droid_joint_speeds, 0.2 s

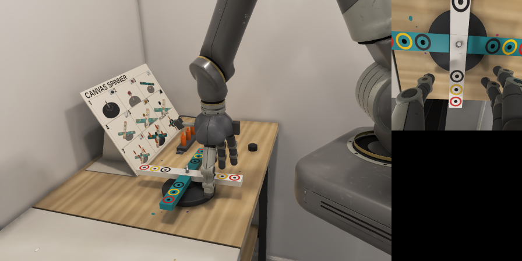R joints -44 20 -25 135 8 31 55, 417 129 70, 3 -1 -100, 55 -83 3, 108, tips 0 -64 184, 30 87 179, 0 67 184, -30 88 179. Torso joints 758. Base. Camera -157 606 508, 74 -55 -39, -61 -79 -6

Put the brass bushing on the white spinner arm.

[0.00, 0.00, 0.00, 0.00, 0.00, 0.00, 0.00, 0.00, 0.000, -0.028, -0.012, 0.000, 0.017, -0.012, 0.000, 0.036, -0.011, 0.000, 0.016, -0.009, 0.000, 0.000, 0.000, 0.00]
